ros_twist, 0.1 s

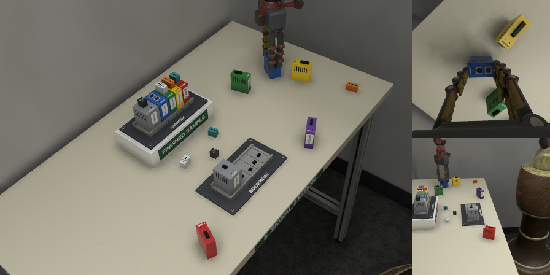R 739 -197 946, 0 0 -100, -74 67 0, 55. Camera 245 895 1842, 40 -57 -72, -86 -50 -8

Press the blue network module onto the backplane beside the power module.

twist: {linear: {x: -0.033, y: 0.123, z: 0.063}, angular: {x: -0.01, y: -0.03, z: -0.46}}
gripper: {position: 0.047}
